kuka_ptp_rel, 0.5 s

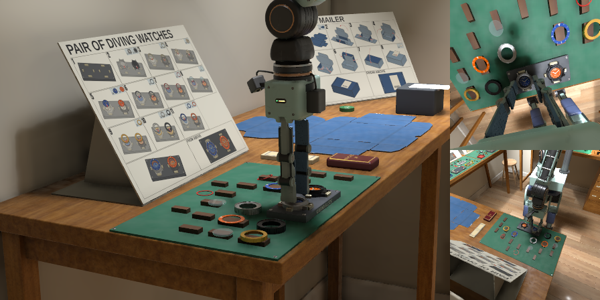R joints -28 36 -23 114 22 36 -3, 465 65 50, -2 -1 -100, -11 -99 1, 41. Torso joints 435. Base. Camera 89 1231 399, 39 -89 -23, -92 -39 -2

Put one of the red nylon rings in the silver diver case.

PTP_REL {A1 11.89, A2 13.32, A3 -3.41, A4 -23.54, A5 14.72, A6 27.50, A7 26.34}
GRIP(42.1)
